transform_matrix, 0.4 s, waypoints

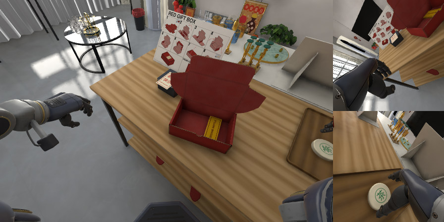R 333 -658 69, 0 0 -100, 100 1 0, 96, tips 15 -12 123, 21 101 126, 4 107 125, -13 107 122, -28 105 102. L 412 264 183, 24 9 -97, -81 57 -15, 32, tips 15 -23 124, 21 -70 125, 4 -71 125, -13 -71 122, -28 -73 110. Base. Head -3 52. Camera 107 -4 595, 61 -3 -79, -5 -100 0
right matrix: -0.010 1.000 0.004 0.333 1.000 0.010 0.001 -0.658 0.001 0.004 -1.000 0.069; gripper: 0.096; thumb: 0.015 -0.012 0.123; index: 0.021 0.101 0.126; middle: 0.004 0.107 0.125; ring: -0.013 0.107 0.122; little: -0.028 0.105 0.102
left matrix: -0.540 -0.806 0.243 0.412 -0.815 0.573 0.092 0.264 -0.213 -0.148 -0.966 0.183; gripper: 0.032; thumb: 0.015 -0.023 0.124; index: 0.021 -0.070 0.125; middle: 0.004 -0.071 0.125; ring: -0.013 -0.071 0.122; little: -0.028 -0.073 0.110
base: 0.000 0.000 0.000
head: -0.048 0.907

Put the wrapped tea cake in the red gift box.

right matrix: -0.010 1.000 0.004 0.334 1.000 0.010 0.001 -0.657 0.001 0.004 -1.000 0.041; thumb: 0.015 -0.013 0.123; index: 0.021 0.106 0.125; ring: -0.013 0.107 0.121; little: -0.028 0.104 0.102
left matrix: -0.540 -0.806 0.243 0.412 -0.815 0.573 0.091 0.264 -0.212 -0.149 -0.966 0.183; thumb: 0.015 -0.024 0.124; middle: 0.004 -0.070 0.125; little: -0.028 -0.072 0.110
